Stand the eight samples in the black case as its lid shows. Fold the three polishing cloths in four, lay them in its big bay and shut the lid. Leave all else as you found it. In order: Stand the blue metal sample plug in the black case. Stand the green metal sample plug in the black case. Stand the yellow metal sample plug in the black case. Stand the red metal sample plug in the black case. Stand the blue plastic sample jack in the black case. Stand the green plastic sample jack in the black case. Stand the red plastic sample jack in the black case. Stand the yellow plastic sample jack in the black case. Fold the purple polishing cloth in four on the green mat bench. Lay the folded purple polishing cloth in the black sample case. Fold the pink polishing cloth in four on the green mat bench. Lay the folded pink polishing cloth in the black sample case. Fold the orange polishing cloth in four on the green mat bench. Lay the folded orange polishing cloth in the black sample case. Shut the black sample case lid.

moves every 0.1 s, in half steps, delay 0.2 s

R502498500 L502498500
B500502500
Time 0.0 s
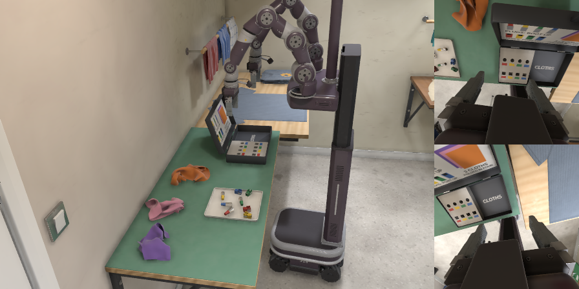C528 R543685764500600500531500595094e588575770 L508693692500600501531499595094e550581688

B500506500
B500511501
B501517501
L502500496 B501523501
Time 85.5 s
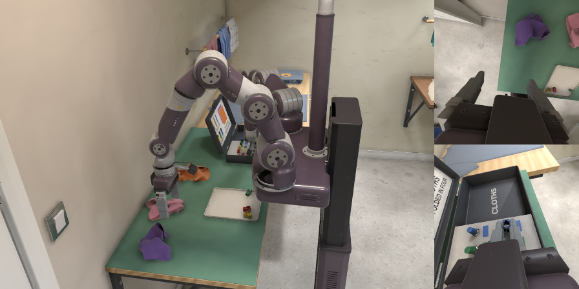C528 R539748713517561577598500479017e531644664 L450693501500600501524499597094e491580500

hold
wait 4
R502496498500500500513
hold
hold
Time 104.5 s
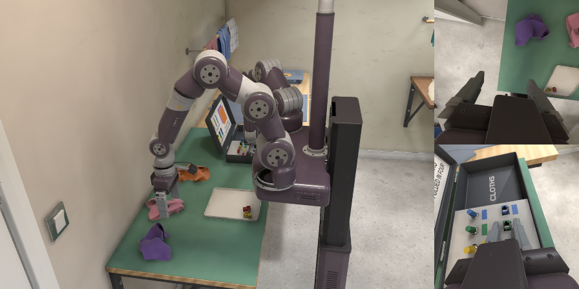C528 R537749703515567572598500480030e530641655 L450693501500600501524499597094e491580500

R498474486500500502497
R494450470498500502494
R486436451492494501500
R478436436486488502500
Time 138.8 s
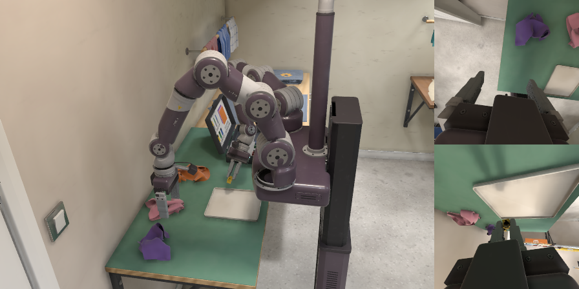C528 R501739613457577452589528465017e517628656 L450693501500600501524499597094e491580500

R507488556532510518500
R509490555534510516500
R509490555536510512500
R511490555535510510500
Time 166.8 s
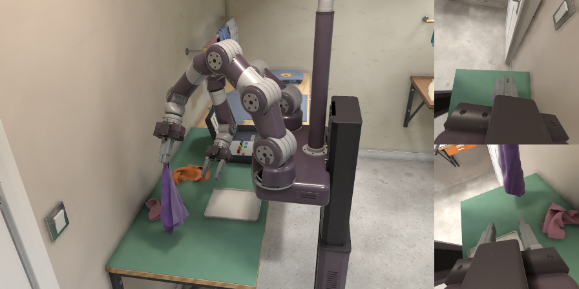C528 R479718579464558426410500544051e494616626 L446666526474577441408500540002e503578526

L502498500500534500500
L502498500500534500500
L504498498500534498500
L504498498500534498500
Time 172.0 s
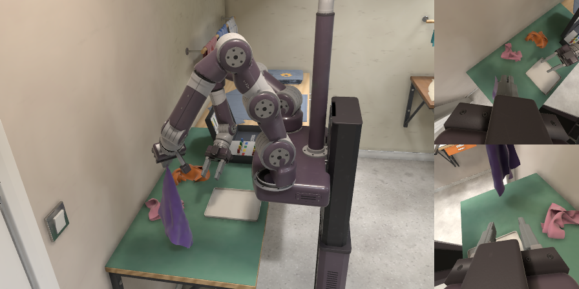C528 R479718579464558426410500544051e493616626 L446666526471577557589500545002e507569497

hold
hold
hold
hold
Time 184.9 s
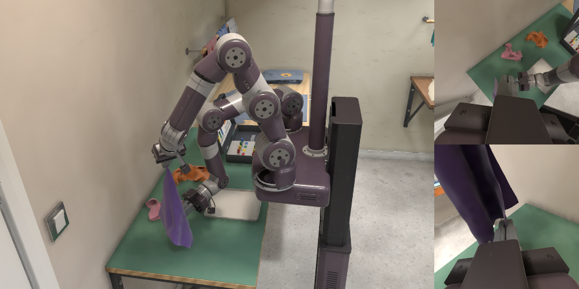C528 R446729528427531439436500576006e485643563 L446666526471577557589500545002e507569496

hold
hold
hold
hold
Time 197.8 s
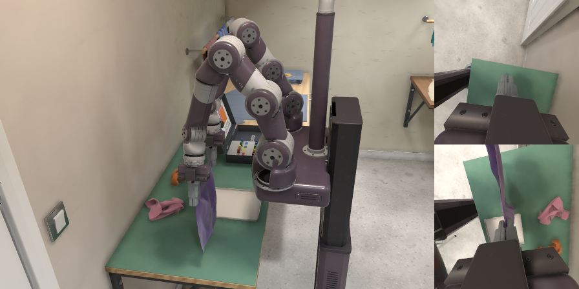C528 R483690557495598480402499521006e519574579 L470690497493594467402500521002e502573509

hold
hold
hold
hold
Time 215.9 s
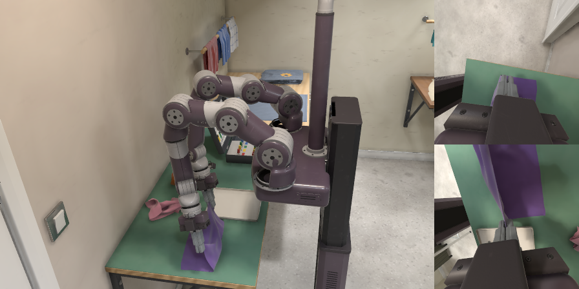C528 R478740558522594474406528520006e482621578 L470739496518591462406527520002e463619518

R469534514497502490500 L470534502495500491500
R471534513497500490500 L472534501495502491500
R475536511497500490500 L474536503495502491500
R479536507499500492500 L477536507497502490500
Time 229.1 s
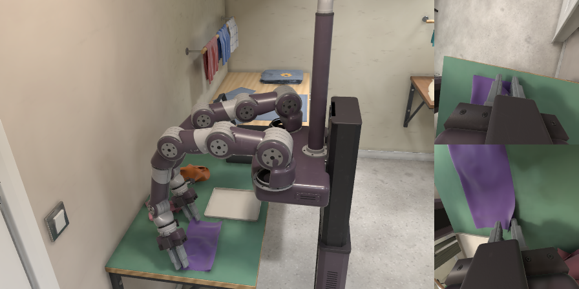C528 R461759563536589471411542519022e478650584 L454758499532585458411542518022e458644518

R461460511501500510500 L461466491501500506500
R461440507504502520506 L455450491501500510503
R471428493505500526500 L459436495504500516500
R488424481505500528508 L466430500504500520503
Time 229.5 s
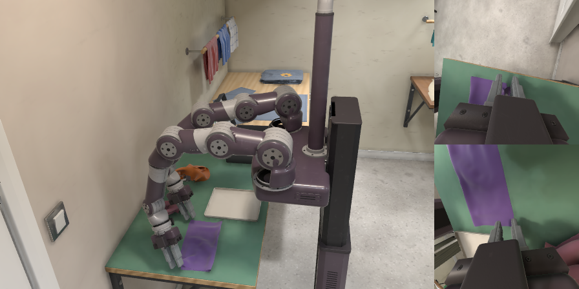C528 R454753565532590472409538519023e478644585 L447754497529586458410540519023e457639516

R501422474505500528500 L474426503505500522500
R507426471507500525504 L480428502505500522500
R507438473507500521500 L488440503504500520500
R506456481504498516500 L492456503504500514500
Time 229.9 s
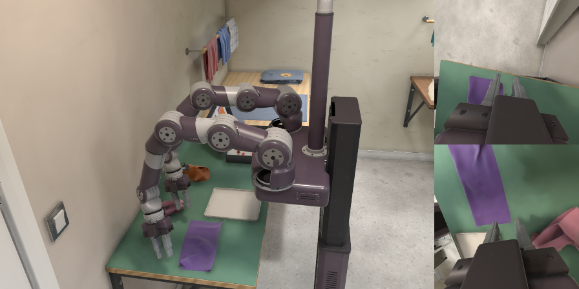C528 R452738561513596476404518521040e482621579 L440739497517591461406526520028e460622514

R505476491 L496476502
R502492498 L498490502500500502503
hold
hold
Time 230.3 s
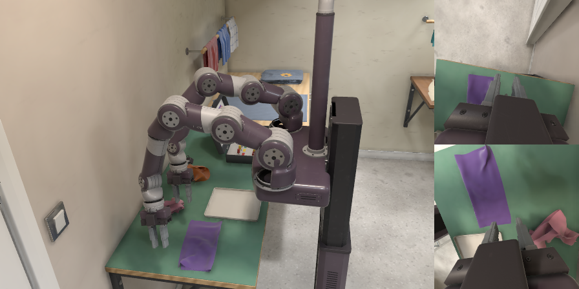C528 R452730557504597478403509521040e485614577 L438732497509593463404517521028e462616513

hold
hold
hold
hold
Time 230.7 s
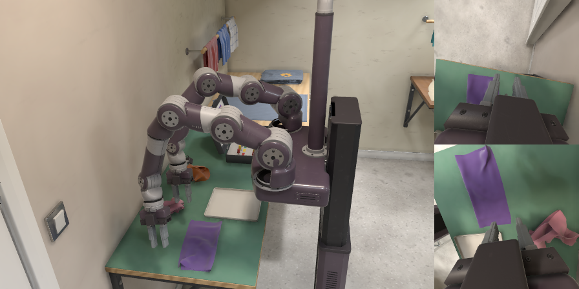C528 R452730557505597478403509521040e484614577 L438732498509593463404517521031e462616513

L502498502
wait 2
R505498495500510502503 L499492494500500502500
R509498489500520502506 L498486486504500504503
R514496482500528502500 L495478476507500505500
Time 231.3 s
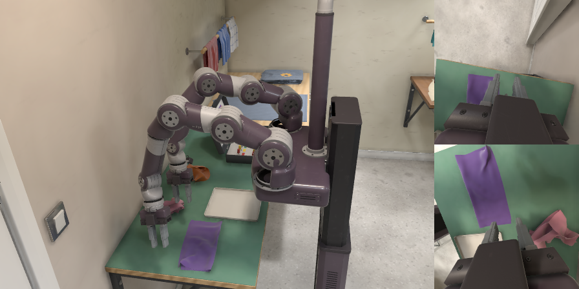C528 R452730557504597478403509521040e485614577 L438732498509593463404517521031e462615513

R516496478500532502504 L493476473509498507500
R518498478502536500500 L490474469509498509500
R516498478502536500506 L492474469509498507503
R516500478500536502500 L491472471509500507500
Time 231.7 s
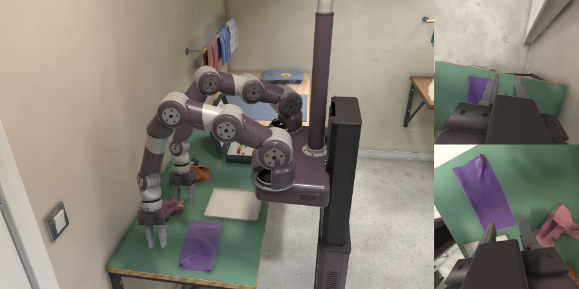C528 R455730553498598478409508541050e486612573 L436728492505595468403512521034e463610507

R516500478500536502505 L491472471509500507500
R516500478500536500500 L493472471509500507500
R517502476500536500506 L493474471509498507503
R517504476502536500500 L493478477507500507500
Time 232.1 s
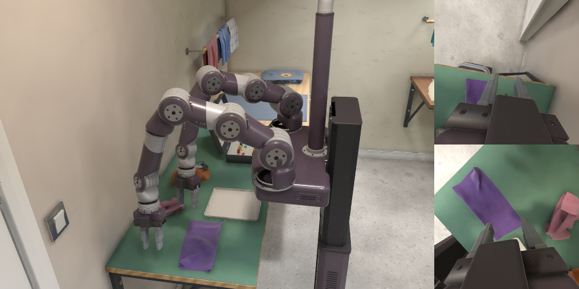C528 R457730548492598480423507564061e489610568 L434722486500597475402505521037e466604499

R518504478502534500504 L496484484505500505500
R518504478502534502500 L499490492
R518506480504536504504
R516508480507536505500
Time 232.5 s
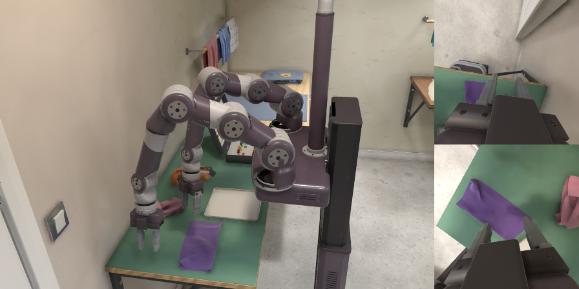C528 R461731543488598483442507581071e491610562 L432719481495598479402500521040e468601495

R514510478507534505503
R516514480509534505500
R516514482510534503500
R514516484510534499500
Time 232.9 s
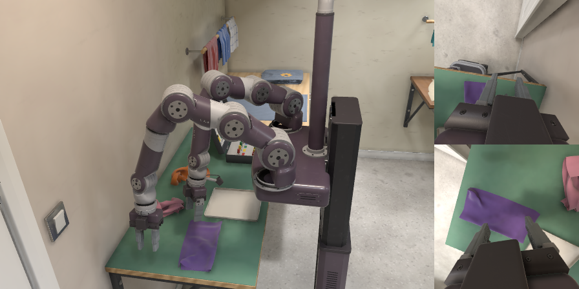C528 R463733538481598492465501594078e494612553 L432718481495598479402500521040e468601495

R514520484507534493500
R517526488505534487500 Le510510501
R519526490500532486503
R521530491496530482500
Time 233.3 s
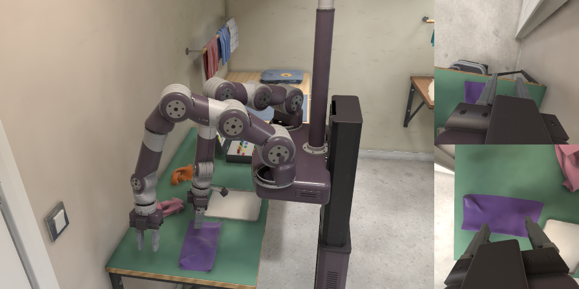C528 R466738535483598503489495599078e496617547 L432719481496598479402500521040e467601495

R517530492492528481500
R513526494492524483500
R509518495493518489500
R508508497
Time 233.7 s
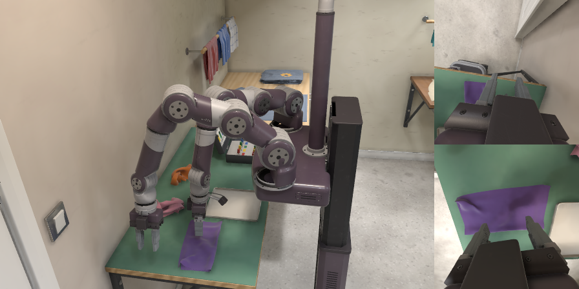C528 R470744532496600502510498599081e494624547 L432718481495598479402500521040e468601495

R504502500498502498500
hold
R502498502
R502502502
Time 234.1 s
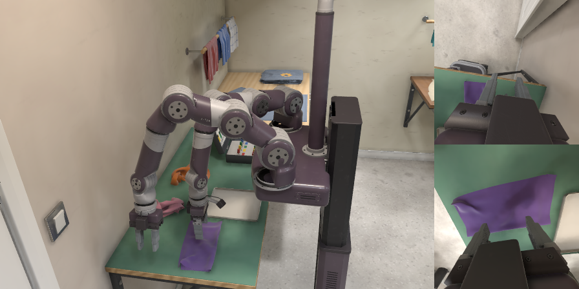C528 R471746532500600500516500599081e493625547 L432718481495598479402500521040e468601495

R502518500
R502536498500502500500
R504550498
R502552496
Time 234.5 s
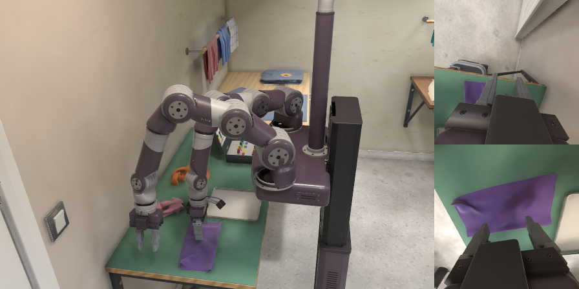C528 R471749531501600500516500599081e492629547 L432718481495598479402500521040e468601495

R502544498
R502534500
R502522502
R502514502
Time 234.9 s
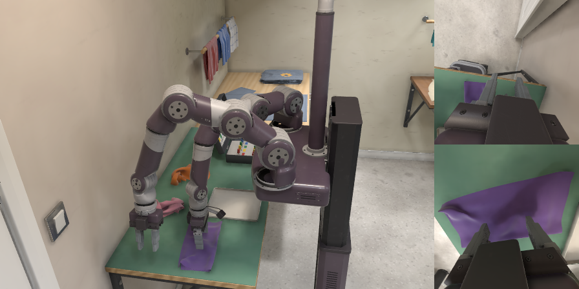C528 R470759530501600500517500599081e492638546 L432718481495598479402500521040e468601495

R502506502
hold
R502498500
hold
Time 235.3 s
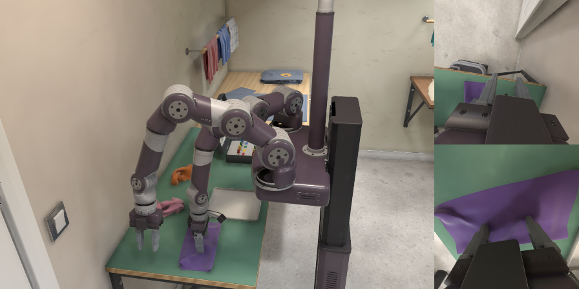C528 R470762531501600500517500599081e492640546 L432718481495598479402500521040e468601495

hold
R502500502
R502504502
hold
R502500502500502500497
L502498502
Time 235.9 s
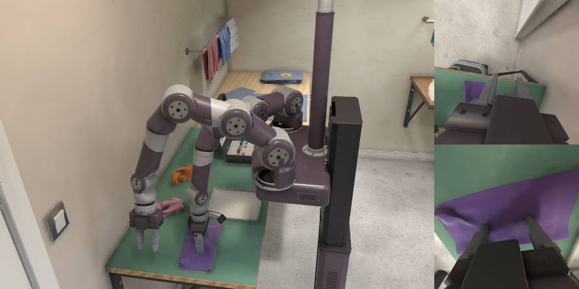C528 R470762530500600500516500599081e492641546 L432718481495598479402500521040e468601495

hold
hold
hold
R502502502500500500493
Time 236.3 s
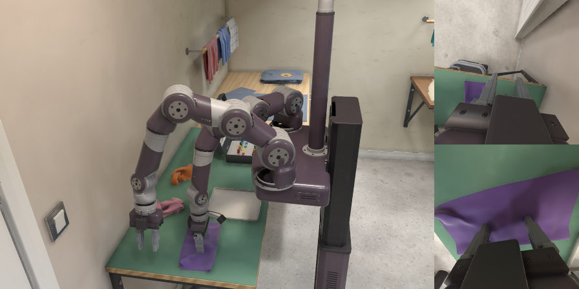C528 R470762530501600500517500599078e492641546 L432718481495598479402500521040e468601495

hold
hold
hold
R502500502500500500492
hold
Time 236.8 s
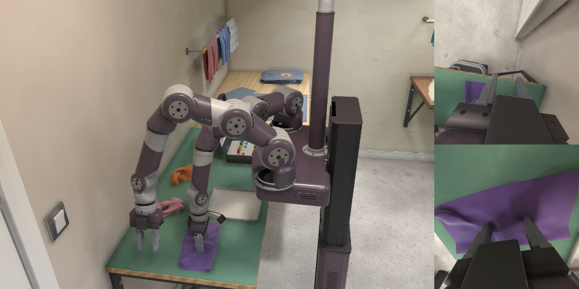C528 R470762530501600500517500599071e492641546 L432718481495598479402500521040e468601495

hold
hold
R502500502500500502493
hold
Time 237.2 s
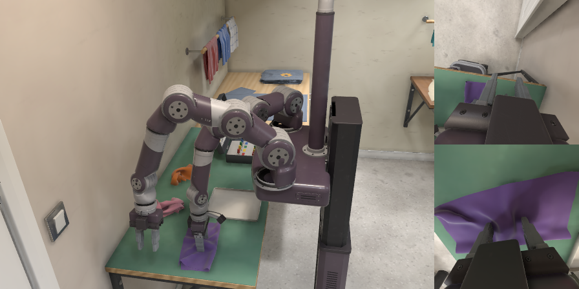C528 R470762530501600500517500599063e492641546 L432718481495598479402500521040e468601495

R504500502500500500500
hold
R502500502500500500493
hold
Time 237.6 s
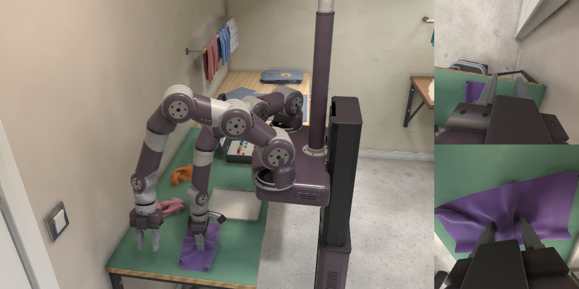C528 R470762530500600500517500599056e492641546 L432718481495598479402500521040e468601495

hold
hold
R502500502500500500492
hold
hold
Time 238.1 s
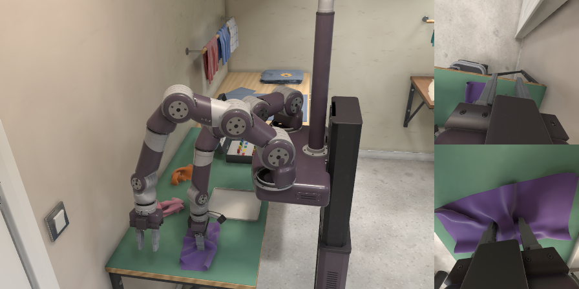C528 R470762530500600500517500599042e492641546 L432718481495598479402500521040e468601495

hold
hold
hold
R504500502500500500512
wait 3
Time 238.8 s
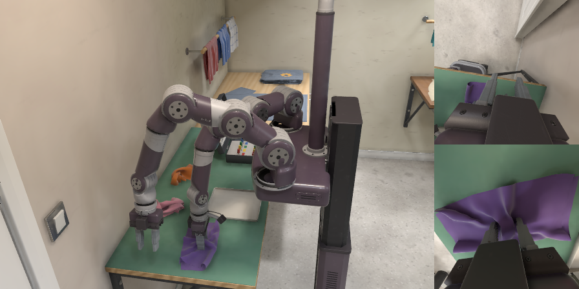C528 R470762530500600500517500599053e492641546 L432718481495598479402500521040e468601495

R502500502500500500511
hold
R502500502500500500510
hold
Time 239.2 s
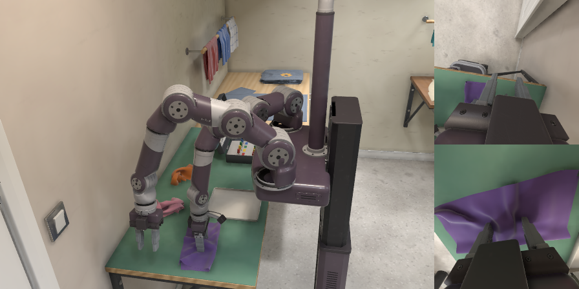C528 R470762530500600500517500599064e492641546 L432718481495598479402500521040e468601495

R502500502500502500510
hold
R502500502500500500500
hold
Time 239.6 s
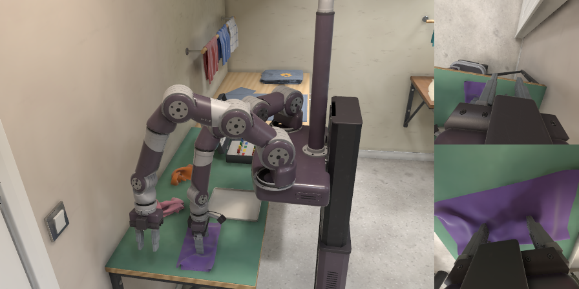C528 R470762530500600500517500599084e492641546 L432718481495598479402500521040e468601495

hold
R504476504 L509502505500508500500
R505454507500500500490 L515506508500518500500
R516442532500500500494 L521508510500528500500
R529448561500500500487 L525510511500534500500
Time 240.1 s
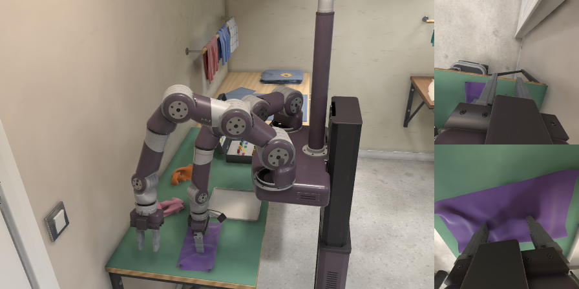C528 R470758531500600500517500599084e492636546 L433719482494598480404500527040e468601495

R540456580 L526512513500536500500
R542466586500500498480 L528514515500536500500
R543472590502500498500 L526514515502536500500
R545476589502502500482 L528516515502536500500
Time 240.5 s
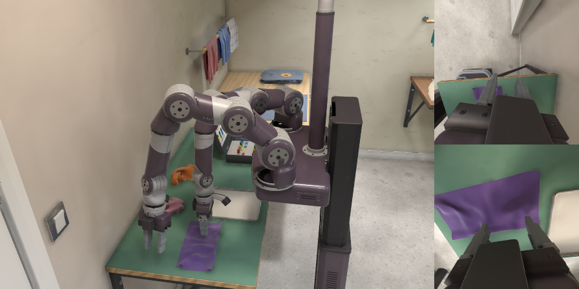C528 R477749545500600499517501599078e490624553 L438722484489598481413500550040e469602496

R549480589 L530516515502536500500e512512499
R553484588500500498496 L530516517502536500500e512512499
R553488588e490492537 L530518519504536498500e516516498
R551492589502502500496e489498527 L530520519504536498500e522520499
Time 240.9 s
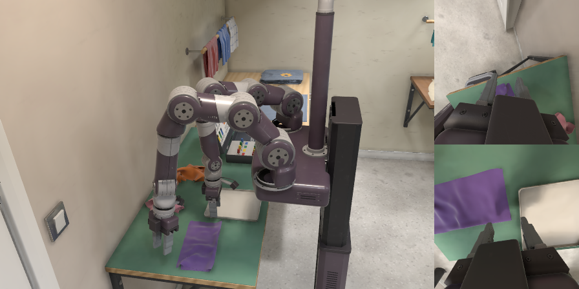C528 R486745564500600499517501598056e487618565 L443726486485598486430500571040e472603496

R551494591 L532522518504536498500
R553498590498502498497 L535524520504536498500
R553498588 L533522522505536495500
R555500588502502500497 L533522522505536495500
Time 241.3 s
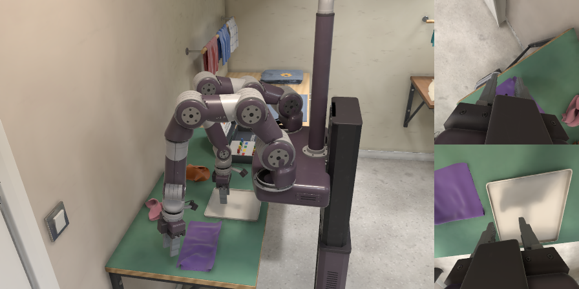C528 R496743582500600499518501598049e483618581 L449731490484598492450499587040e477608496

R555500588502504500500 L533524520505536495500
R552500584 L533526520505536495500
R544500569 L533528520503534494500
R534500550 L533530520503534494500
